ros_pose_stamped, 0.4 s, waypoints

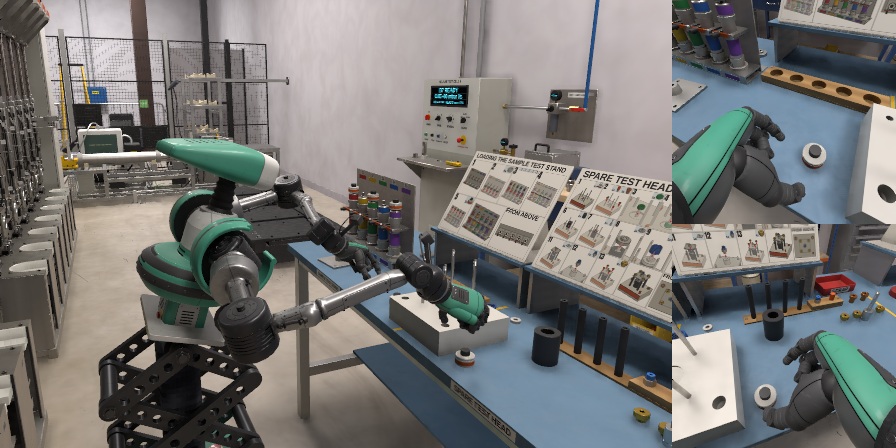R 521 -529 924, 34 46 -82, 81 -58 1, 41, tips 15 8 124, 15 85 125, 6 44 74, -10 40 66, -21 39 60. L 522 -119 885, 40 -42 -82, -71 -70 1, 41, tips 15 -8 124, 15 -85 126, 6 -43 74, -10 -40 66, -22 -39 60. Base. Camera -157 -1371 1407, 39 89 -25, 91 -41 0
right_pose: {position: {x: 0.5211, y: -0.5293, z: 0.9236}, orientation: {x: -0.848, y: -0.436, z: -0.269, w: 0.135}}
right_gripper: {position: 0.0414}
right_thumb: {thumb_x: 0.0147, thumb_y: 0.0078, thumb_z: 0.1244}
right_index: {index_x: 0.0153, index_y: 0.0849, index_z: 0.1254}
right_middle: {middle_x: 0.0061, middle_y: 0.0437, middle_z: 0.0742}
right_ring: {ring_x: -0.0098, ring_y: 0.0401, ring_z: 0.0660}
right_little: {little_x: -0.0215, little_y: 0.0387, little_z: 0.0598}
left_pose: {position: {x: 0.5224, y: -0.1187, z: 0.8847}, orientation: {x: 0.879, y: -0.367, z: 0.278, w: 0.120}}
left_gripper: {position: 0.0411}
left_thumb: {thumb_x: 0.0149, thumb_y: -0.0081, thumb_z: 0.1244}
left_index: {index_x: 0.0147, index_y: -0.0850, index_z: 0.1256}
left_middle: {middle_x: 0.0060, middle_y: -0.0434, middle_z: 0.0743}
left_ring: {ring_x: -0.0100, ring_y: -0.0399, ring_z: 0.0661}
left_little: {little_x: -0.0215, little_y: -0.0390, little_z: 0.0597}
base: {forward: 0.0000, left: 0.0000, turn_left: 0.000}

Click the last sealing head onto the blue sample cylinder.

right_pose: {position: {x: 0.5124, y: -0.5490, z: 0.8818}, orientation: {x: -0.848, y: -0.436, z: -0.269, w: 0.134}}
right_thumb: {thumb_x: 0.0146, thumb_y: 0.0079, thumb_z: 0.1244}
right_index: {index_x: 0.0153, index_y: 0.0850, index_z: 0.1254}
right_middle: {middle_x: 0.0061, middle_y: 0.0433, middle_z: 0.0737}
right_ring: {ring_x: -0.0099, ring_y: 0.0401, ring_z: 0.0664}
right_little: {little_x: -0.0212, little_y: 0.0387, little_z: 0.0599}
left_pose: {position: {x: 0.5222, y: -0.1182, z: 0.8852}, orientation: {x: 0.879, y: -0.368, z: 0.279, w: 0.121}}
left_gripper: {position: 0.0414}
left_thumb: {thumb_x: 0.0141, thumb_y: -0.0075, thumb_z: 0.1244}
left_middle: {middle_x: 0.0060, middle_y: -0.0434, middle_z: 0.0744}
left_ring: {ring_x: -0.0101, ring_y: -0.0400, ring_z: 0.0663}
left_little: {little_x: -0.0208, little_y: -0.0391, little_z: 0.0589}
base: {forward: 0.0000, left: -0.0001, turn_left: 0.000}
